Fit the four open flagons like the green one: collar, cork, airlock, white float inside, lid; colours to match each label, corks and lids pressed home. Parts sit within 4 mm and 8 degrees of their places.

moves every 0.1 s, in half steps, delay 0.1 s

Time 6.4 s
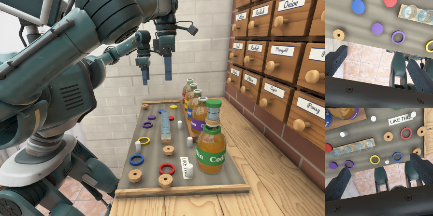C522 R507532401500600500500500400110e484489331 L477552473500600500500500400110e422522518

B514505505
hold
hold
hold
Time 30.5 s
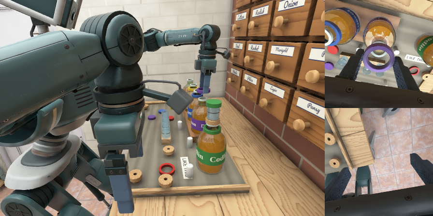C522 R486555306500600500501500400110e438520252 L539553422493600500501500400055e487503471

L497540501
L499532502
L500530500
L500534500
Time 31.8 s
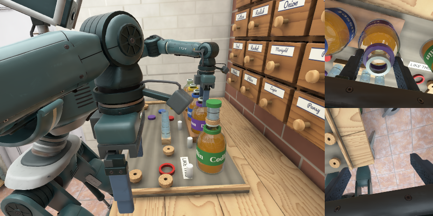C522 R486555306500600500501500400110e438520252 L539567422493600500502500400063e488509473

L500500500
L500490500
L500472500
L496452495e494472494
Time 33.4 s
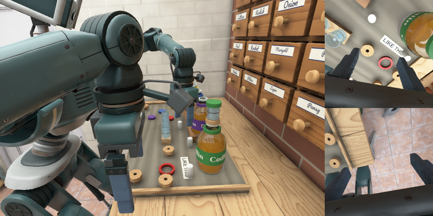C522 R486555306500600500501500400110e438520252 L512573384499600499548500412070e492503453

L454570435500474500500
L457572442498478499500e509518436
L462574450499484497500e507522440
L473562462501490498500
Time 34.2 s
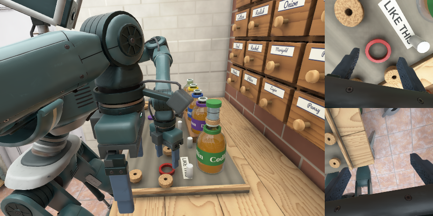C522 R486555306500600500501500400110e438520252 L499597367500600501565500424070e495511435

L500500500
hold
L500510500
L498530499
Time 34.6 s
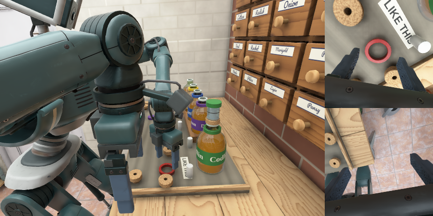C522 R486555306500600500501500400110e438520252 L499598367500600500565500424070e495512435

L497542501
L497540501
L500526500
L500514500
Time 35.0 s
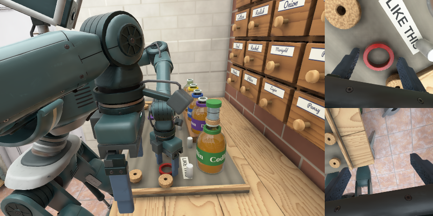C522 R486555306500600500501500400110e438520252 L498605367500600500565500424070e496516433

hold
hold
L500498500500500500481
hold
hold
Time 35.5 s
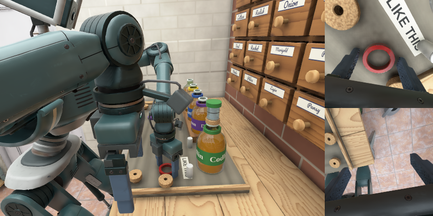C522 R486555306500600500501500400110e438520252 L499606367500600500565500424060e496516433

hold
hold
hold
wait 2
L501480503
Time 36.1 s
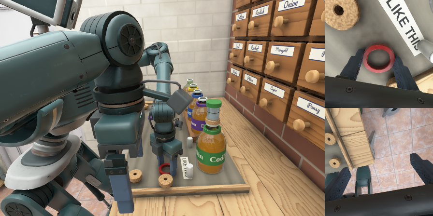C522 R486555306500600500501500400110e438520252 L499606367500600500565500424054e496516433

L504458512
L511442537
L518434563
L520432581
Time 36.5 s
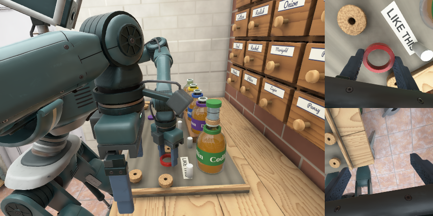C522 R486555306500600500501500400110e438520252 L501592376501600500565500424054e495509442

L522436589500502500500
L524440593500504500500e473464593
L525442594502504501500e468468587
L526446597e463476586
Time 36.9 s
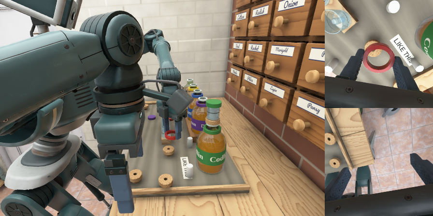C522 R486555306500600500501500400110e438520252 L507580396500600500563500422054e489501463

L528448598502504501500e459484586
L528450598e455486581
L527450600502504501500
L527454600502504501500
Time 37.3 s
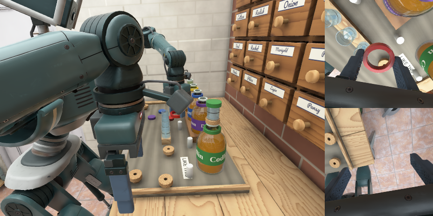C522 R486555306500600500501500400110e438520252 L512569417500600500561500420054e480499481

L530456602500504500500
L529458604
L527460603503504499500
L527464603503504499500e458502541
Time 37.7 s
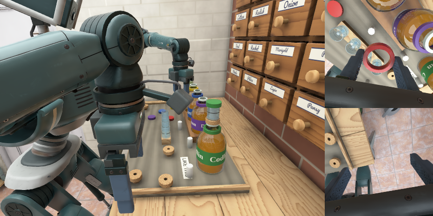C522 R486555306500600500501500400110e438520252 L519560439500600500558500419054e470500494

L528466606503504499500e461504536
L528468606502504501500e464506531
L529470607502504501500e470508526
L528474608e475510522
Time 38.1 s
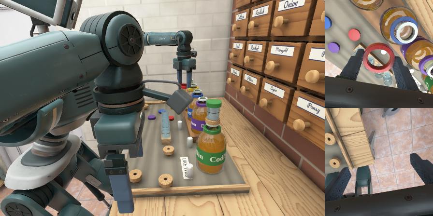C522 R486555306500600500501500400110e438520252 L524554459500600500556500417054e462502501

L530480609501504498500e480510518
L530484609501504498500e488508511
L528488608503504499500
L528494608502504501500
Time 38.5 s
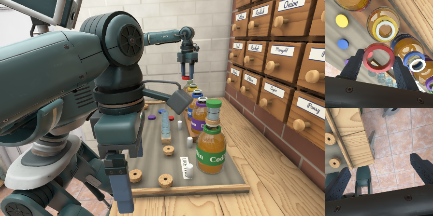C522 R486555306500600500501500400110e438520252 L531550482500600500554500416054e459504504

L528500608502504501500
L528508606503504499500
L524512596503504499500
L520514571
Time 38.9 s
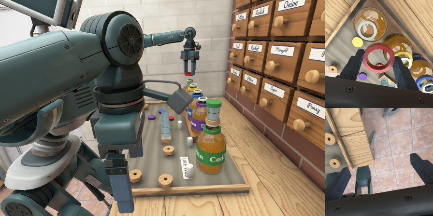C522 R486555306500600500501500400110e438520252 L537552506499600499552500414054e463506503

L514510543
L508506520
hold
hold
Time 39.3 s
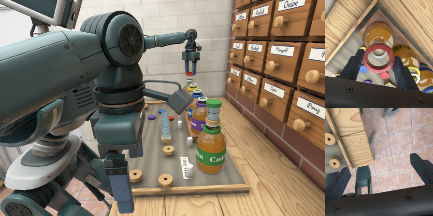C522 R486555306500600500501500400110e438520252 L538553510500600500551500414054e465508502

hold
hold
hold
L498518499
L498538499
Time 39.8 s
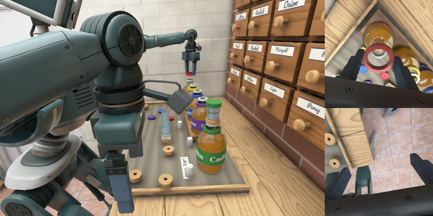C522 R486555306500600500501500400110e438520252 L538554510500600500551500414054e465508502

L498540499
L500532500e495504504
L500530500
L500532500
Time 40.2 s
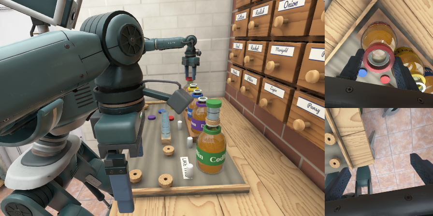C522 R486555306500600500501500400110e438520252 L538563510500600500551500414054e464510503

L500534500
L500530500
L500516500
hold
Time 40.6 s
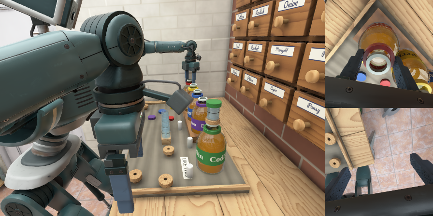C522 R486555306500600500501500400110e438520252 L538567510500600500551500414054e464512504

hold
L498502499500500500513
hold
hold
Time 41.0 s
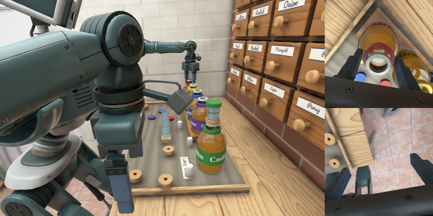C522 R486555306500600500501500400110e438520252 L538568510500600500551500414067e463512504

hold
L502488501
L502472501
L496458499
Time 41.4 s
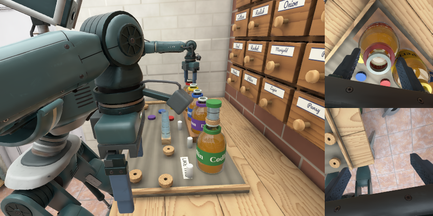C522 R486555306500600500501500400110e438520252 L538565510500600500551500414067e464511504

L487454498
L465468498500502500497
L438494499500504500500
L416520499500506500496
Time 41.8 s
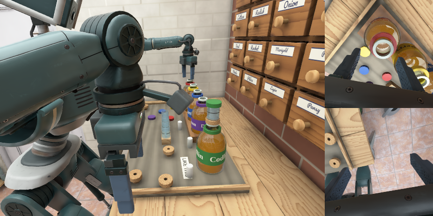C522 R486555306500600500501500400110e438520252 L531559510500600500550500413064e456510508

L406534497499506502500
L401540496499508502497
L404542495499508502500
L404544495499508502500
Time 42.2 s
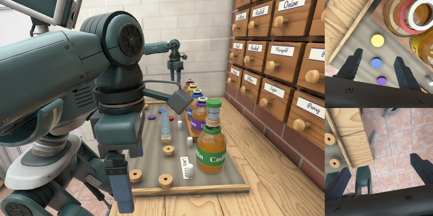C522 R486555306500600500501500400110e438520252 L510567509500600501545500411059e436519517

L404546495499506502500
L406548497497506501500
L407550495499508502500e412562498
L408550496499508502500e412566491
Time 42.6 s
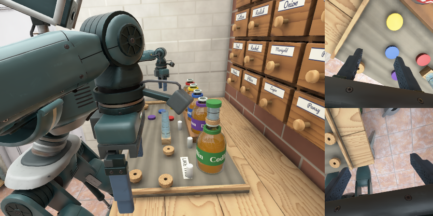C522 R486555306500600500501500400110e438520252 L490577509500600500541500409059e416532519

L410552494499508502500
L413552497500506500500e409542477
L419550498500506500500e414530473
L433542498e433524474
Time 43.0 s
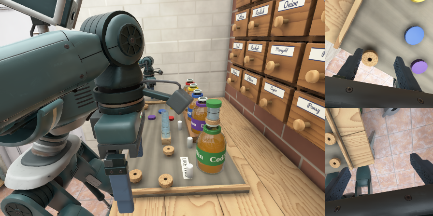C522 R486555306500600500501500400110e438520252 L472588509501600500536500407059e397542515

L456530497
L477516499
L491506499
hold
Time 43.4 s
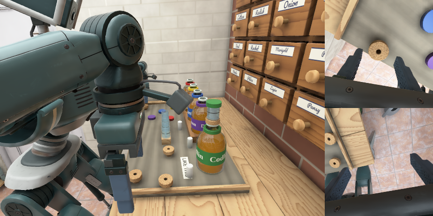C522 R486555306500600500501500400110e438520252 L465592508500600500536500407059e391544512

hold
hold
L500516500
L498532499
L498536499
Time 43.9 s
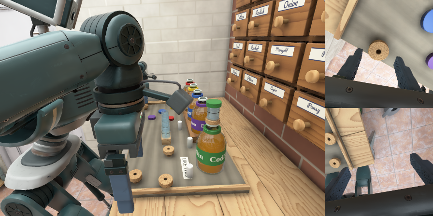C522 R486555306500600500501500400110e438520252 L465596508500600500536500407059e390544512

L500534500e498504499
L499528502e501506498
L499522502e501504498
L500512500
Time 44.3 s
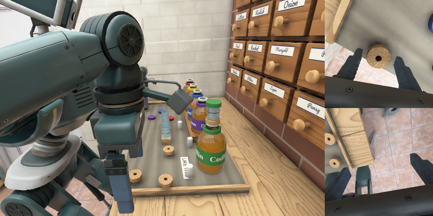C522 R486555306500600500501500400110e438520252 L465601508500600500536500407059e390545512

L500504500500502500500
L500500500
L500500500500500500479
hold
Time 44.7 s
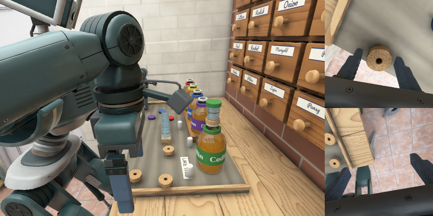C522 R486555306500600500501500400110e438520252 L465602508500600500535500406059e390545512

hold
hold
hold
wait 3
L503482499
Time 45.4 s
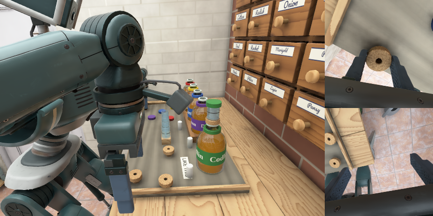C522 R486555306500600500501500400110e438520252 L465602508500600500535500407043e390545512

L507462500500500500504
L526444501
L548436501500500500492e553486521
L565430503e571478527
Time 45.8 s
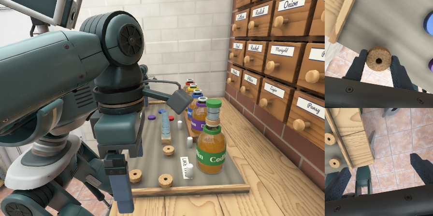C522 R486555306500600500501500400110e438520252 L469593508500600500535500406043e396542514

L574430504500500500490
L580434503
L582436504
L582438504
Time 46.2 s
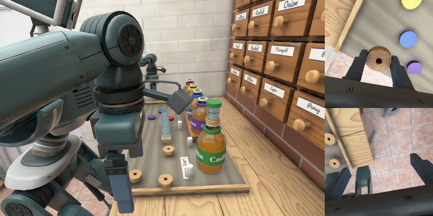C522 R486555306500600500501500400110e438520252 L485579509500600500535500406042e414533519

L584440504
L586442505
L587444503
L587446503e583442481
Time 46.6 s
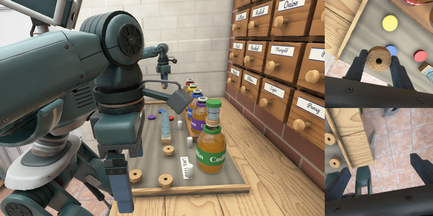C522 R486555306500600500501500400110e438520252 L503566509500600500535500406042e432522518

L589448504
L590448506503498499500
L589456504
L589464504501500498500
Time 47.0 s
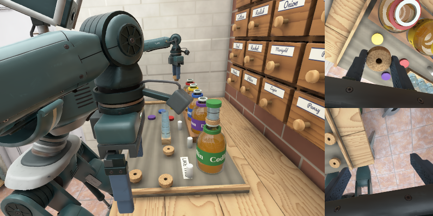C522 R486555306500600500501500400110e438520252 L522555510499600500536500407042e451511511

L582472504
L561486503
L538496501
L518502502
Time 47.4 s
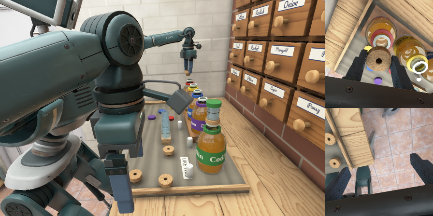C522 R486555306500600500501500400110e438520252 L537550510500600499535500406042e464508502

hold
hold
hold
hold
L497518501
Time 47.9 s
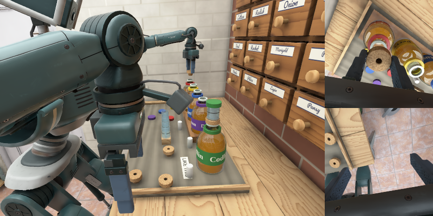C522 R486555306500600500501500400110e438520252 L539550510500600500535500406042e465508501

L496536499
L497538501
L500530500
L501526498
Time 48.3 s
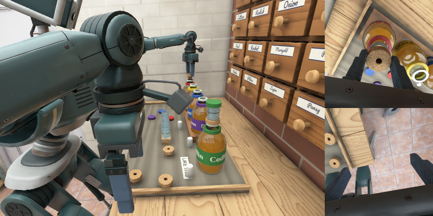C522 R486555306500600500501500400110e438520252 L538556510500600500536500407042e464511503

L500524500
L498518499
hold
hold
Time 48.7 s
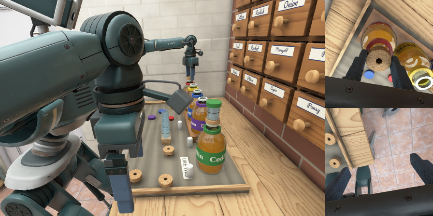C522 R486555306500600500501500400110e438520252 L538560510500600500536500407042e464512504

L500512500
L498522499
L498530499
L498536499
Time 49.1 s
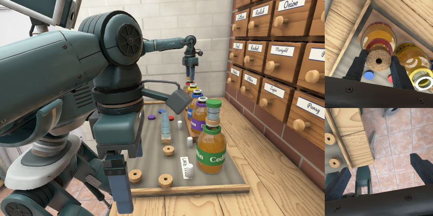C522 R486555306500600501501501400110e438520252 L538561510502600500536500407043e463512504

L498538499
hold
hold
hold
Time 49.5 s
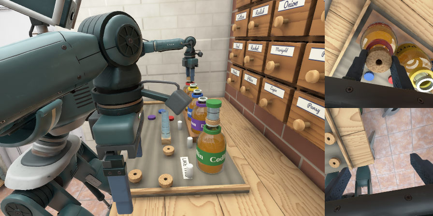C522 R486555306500600501501501400110e438520252 L538562510502600500535500406042e463513504

hold
hold
L498512499e501494498
L500502500501500503513
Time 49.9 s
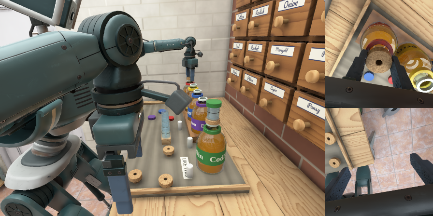C522 R486555306500600500501500400110e438520252 L538562510501600500535499406042e463512504

L500500500501500503500
L498498499
hold
L500496500
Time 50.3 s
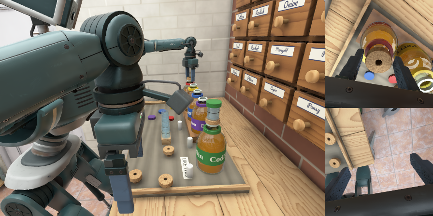C522 R486555306500600500501500400110e438520252 L538562510500600500535500406055e463511504

L500480500
L501462496
L495458482
L486468464
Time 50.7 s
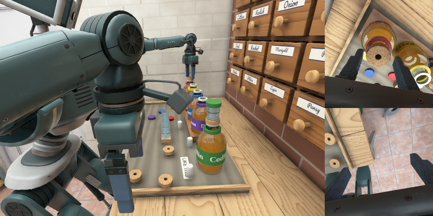C522 R486555306500600500501500400110e438520252 L538556508500600500535500406055e463509503

L473484436500498500500
L466496412498496499500
L462506399498494499500
L459512397499492502500
